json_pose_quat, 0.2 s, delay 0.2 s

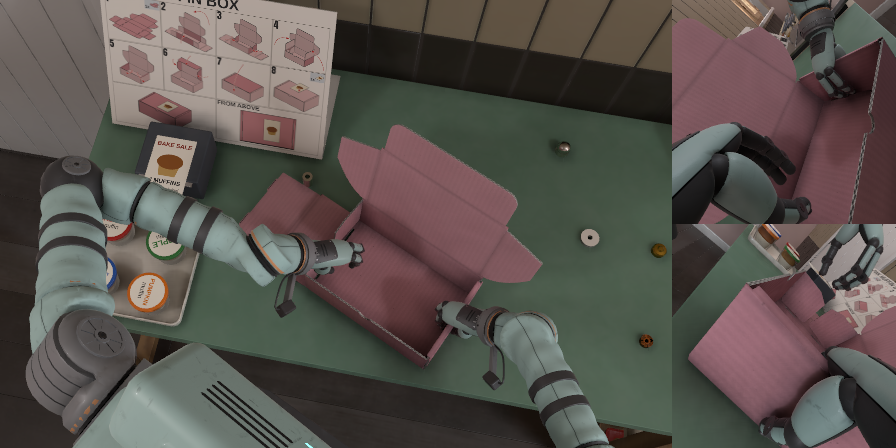R 455 -85 21, 1 10 -99, 5 99 10, 5, tips 13 26 104, 18 43 105, 4 44 105. L 412 116 116, 15 -3 -99, -80 59 -14, 24, tips 13 -22 104, 18 -58 105, 4 -58 105. Base. Camera 69 -109 1347, 30 21 -93, 57 -82 0
{"right": {"position": [0.455, -0.085, 0.021], "rotation": [0.002, 0.024, 0.998, 0.051], "gripper": 0.005, "thumb": [0.013, 0.026, 0.104], "index": [0.018, 0.043, 0.105], "middle": [0.004, 0.044, 0.105]}, "left": {"position": [0.412, 0.116, 0.116], "rotation": [0.059, -0.452, 0.889, -0.049], "gripper": 0.024, "thumb": [0.013, -0.022, 0.104], "index": [0.018, -0.058, 0.105], "middle": [0.004, -0.058, 0.105]}, "base": [0.000, 0.000, 0.000]}

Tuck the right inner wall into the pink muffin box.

{"right": {"position": [0.455, -0.086, 0.019], "rotation": [0.002, 0.023, 0.998, 0.052], "gripper": 0.000, "thumb": [0.014, 0.034, 0.102], "index": [0.017, 0.039, 0.103], "middle": [0.003, 0.041, 0.104]}, "left": {"position": [0.442, 0.132, 0.115], "rotation": [0.064, -0.318, 0.945, -0.025], "gripper": 0.025, "thumb": [0.013, -0.020, 0.105], "index": [0.018, -0.059, 0.105]}}
